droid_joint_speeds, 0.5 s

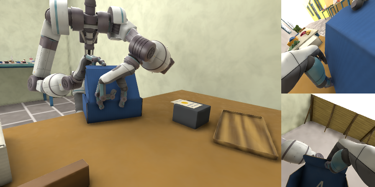R joints 11 20 -23 124 16 20 0, 558 -10 211, 85 53 -7, 8 -1 100, 0, tips 23 53 151, 24 70 155, 9 56 79. L joints 75 28 -54 89 79 -74 -43, 717 -5 78, 0 -1 -100, -3 100 -1, 38, tips 20 -18 153, 21 -99 154, 9 -54 93. Torso joints 467. Base. Camera 1323 -150 276, -89 40 -24, 40 92 4

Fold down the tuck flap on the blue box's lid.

[0.05, 0.01, -0.04, -0.16, -0.03, 0.17, 0.02, 1.00, 0.003, 0.005, -0.002, 0.000, 0.003, 0.002, 0.000, 0.000, 0.000, 0.00, 0.00, 0.00, 0.00, 0.00, 0.00, 0.00, 0.68, 0.005, -0.002, 0.002, 0.002, 0.000, 0.000, 0.000, 0.000, 0.000, 0.000, 0.000, 0.000, 0.000]
